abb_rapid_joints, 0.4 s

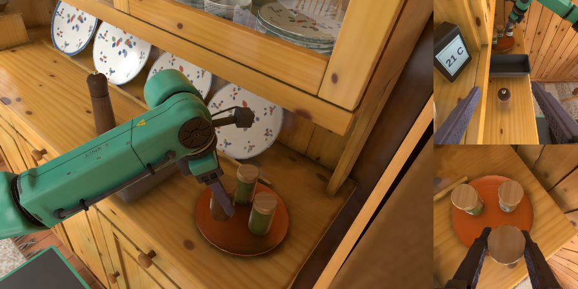R joints -32 54 58 97 -125 87 15, 373 -562 108, 31 -27 -91, -65 -76 0, 45. L joints 77 31 -43 100 -76 87 -16, 393 -55 366, 0 -75 -66, -100 -6 7, 80. Torso joints 890. Camera 63 -759 542, 61 45 -65, 65 -76 8
T_ROB_R: MoveAbsJ [-32.1,54.3,57.8,97.2,-125.3,86.7,15.2], vmax, fine, tool0;
T_ROB_R: g_MoveTo 45.0;
T_ROB_L: MoveAbsJ [76.9,30.7,-42.6,100.0,-76.3,86.5,-16.4], vmax, fine, tool0;
T_ROB_L: g_MoveTo 80.0;
Set_torso [890.2];

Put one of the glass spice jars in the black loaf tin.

T_ROB_R: MoveAbsJ [-35.5,49.1,62.2,115.2,-119.9,94.6,12.7], vmax, fine, tool0;
T_ROB_R: g_MoveTo 35.3;
T_ROB_L: MoveAbsJ [76.9,30.6,-42.7,99.8,-76.4,86.5,-16.6], vmax, fine, tool0;
